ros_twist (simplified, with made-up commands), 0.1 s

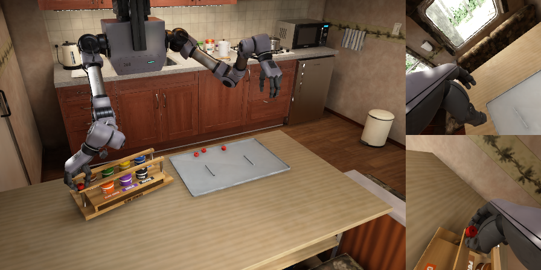R 549 -377 963, -1 0 -100, 9 -100 0, 23, tips 14 27 124, 22 67 126, 5 64 125, -12 42 57, -28 39 52. L 539 459 1214, 0 0 -100, -100 -1 0, 66, tips 15 -6 125, 24 -88 125, 5 -87 126, -11 -40 66, -27 -38 59. Base. Camera 1556 -330 1673, -80 37 -48, 42 91 1

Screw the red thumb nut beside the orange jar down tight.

right_twist: {linear: {x: -0.005, y: -0.006, z: 0.001}, angular: {x: -0.01, y: 0.05, z: 1.97}}
right_gripper: {position: 0.034}
right_thumb: {thumb_x: 0.004, thumb_y: 0.015, thumb_z: 0.000}
right_index: {index_x: 0.001, index_y: 0.000, index_z: -0.009}
right_middle: {middle_x: 0.000, middle_y: 0.014, middle_z: -0.004}
right_ring: {ring_x: 0.000, ring_y: 0.000, ring_z: 0.030}
right_little: {little_x: 0.000, little_y: 0.000, little_z: 0.030}
left_twist: {linear: {x: 0.000, y: 0.000, z: 0.000}, angular: {x: 0.00, y: 0.00, z: 0.00}}
left_gripper: {position: 0.066}
left_thumb: {thumb_x: 0.000, thumb_y: 0.000, thumb_z: 0.000}
left_index: {index_x: 0.000, index_y: 0.000, index_z: 0.000}
left_middle: {middle_x: 0.000, middle_y: 0.000, middle_z: 0.000}
left_ring: {ring_x: 0.000, ring_y: 0.000, ring_z: 0.000}
left_little: {little_x: 0.000, little_y: 0.000, little_z: 0.000}
cmd_vel: {linear: {x: 0.000, y: 0.000}, angular: {z: 0.00}}
